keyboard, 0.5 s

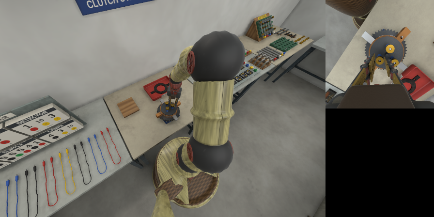R 79 732 497, 0 100 -1, -97 0 24, 30. Camera 880, 0 85 53, 100 0 0

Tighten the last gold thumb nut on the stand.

> e36 x11
